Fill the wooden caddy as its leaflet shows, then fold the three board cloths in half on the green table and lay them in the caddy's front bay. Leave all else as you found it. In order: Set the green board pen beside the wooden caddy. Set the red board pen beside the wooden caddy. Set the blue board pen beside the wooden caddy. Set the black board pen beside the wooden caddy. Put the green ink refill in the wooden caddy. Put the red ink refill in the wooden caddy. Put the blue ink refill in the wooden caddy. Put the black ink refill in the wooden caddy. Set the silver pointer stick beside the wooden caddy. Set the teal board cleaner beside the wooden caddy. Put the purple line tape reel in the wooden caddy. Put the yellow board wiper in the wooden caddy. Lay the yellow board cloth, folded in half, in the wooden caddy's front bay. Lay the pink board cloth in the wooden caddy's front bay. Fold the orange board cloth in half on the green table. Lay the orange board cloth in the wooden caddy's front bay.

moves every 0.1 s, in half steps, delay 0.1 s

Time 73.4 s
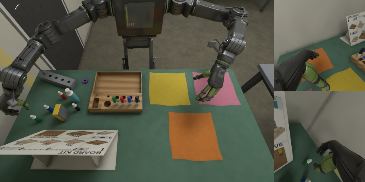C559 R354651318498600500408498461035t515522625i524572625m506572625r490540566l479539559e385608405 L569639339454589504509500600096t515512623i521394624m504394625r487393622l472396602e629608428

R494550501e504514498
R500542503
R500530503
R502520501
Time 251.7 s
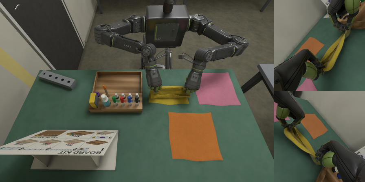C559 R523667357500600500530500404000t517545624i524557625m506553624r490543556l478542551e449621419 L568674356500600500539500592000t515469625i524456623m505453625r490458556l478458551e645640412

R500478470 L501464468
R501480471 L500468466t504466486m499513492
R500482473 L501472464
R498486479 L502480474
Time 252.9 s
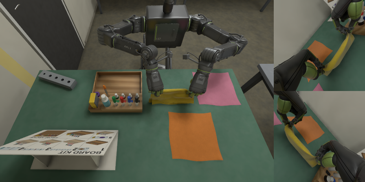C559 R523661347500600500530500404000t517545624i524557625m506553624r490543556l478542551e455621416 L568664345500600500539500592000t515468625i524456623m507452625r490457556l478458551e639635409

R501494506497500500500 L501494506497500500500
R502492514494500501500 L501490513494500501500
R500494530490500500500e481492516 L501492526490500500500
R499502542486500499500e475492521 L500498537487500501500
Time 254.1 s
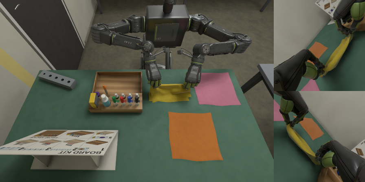C559 R523671365499597478530479407000t517545624i524557624m506553624r490543556l478542551e443624424 L568673361499598478539520590000t515468625i524456623m507452625r490457556l478458551e652641416

R500534530487500501500 L501530526487500501500
R500534530490500500500 L501532526487500501500
R502534528490500500500e496516499 L501532526490500500500
R501534526490500500500 L500530524491500499500
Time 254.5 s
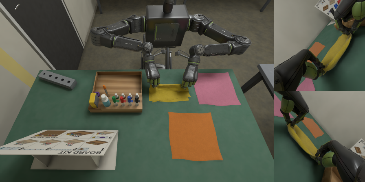C559 R523678370499595470529472409000t517545624i524557624m506553624r490543556l478542551e441628424 L568679366499595470539528588000t515468625i524456623m507452625r490457556l478458551e654644418

R500524520493500500500 L501524518493500500500
R501514513 L502514511
R501506506499500502500
hold
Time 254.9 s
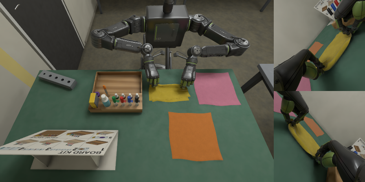C559 R523683373499594466529468410000t517545624i524557624m506553624r490543556l478542551e441631423 L568684369499594466539531587000t515468625i524456623m507452625r490457556l478458551e655649419

L499498502
hold
L499498502498500499500
R499496502 L502496501
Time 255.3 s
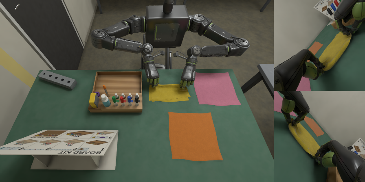C559 R523683373499594466530468410000t517545624i524557624m506553624r490543556l478542551e441631423 L568684369499594466539531587000t515468625i524456623m507452625r490457556l478458551e655649418

R500488497 L501490498500500500500
R500478493501500498500 L501478496502500501500
R501462486503500500500 L498460489504500501500
R500446480507500500500 L500448483507500500500
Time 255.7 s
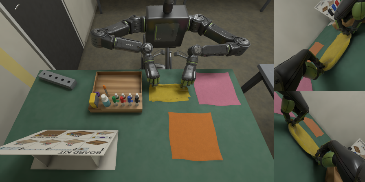C559 R523679371499594467530469410000t517545624i524557624m506553624r490543556l478542551e441629424 L568679367499595468539530587000t515468625i524456623m507452625r490457556l478458551e654646418

R500440480508500499500e506462509 L500442483508500499500
R500438480508500499500 L500440483510500500500
R500440480510500500500 L499440484510500500500
R500440480510500500500 L499440484509500501500
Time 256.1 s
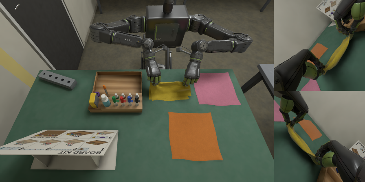C559 R523666367500597474529475408000t517545624i524557624m506553624r490543556l478542551e442621425 L568667363500597475539523589000t515468625i524456623m507452625r490457556l478458551e652638417

R500438483507500500500 L499440487507500500500
R501438486507500500500 L500440490507500500500
R500438490e512472504 L500440493506500499500
R499436494503500500500e512470507 L500440497503500500500
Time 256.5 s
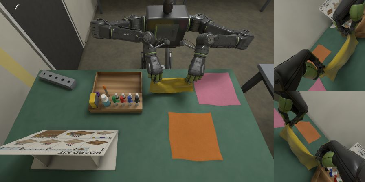C559 R523654363500598479529480406000t517545624i524557624m506553624r490543556l478542551e444617426 L568656361499598480538519590000t515468625i524456623m507452625r490457556l478458551e650633416

R501436498504500501500e514472505 L500438500503500500500
R502442501e513476502 L502442501
R500456500 L502458501502500501500
R500472500500500500500 L500474503502500501500
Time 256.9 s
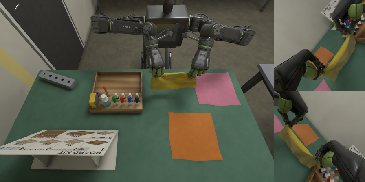C559 R523641363499598482530483406000t517545624i524557624m506553624r490543556l478542551e447610427 L568643360499598482539517591000t515468625i524456624m507452625r490457556l478458551e646626415

L499488502
hold
hold
hold
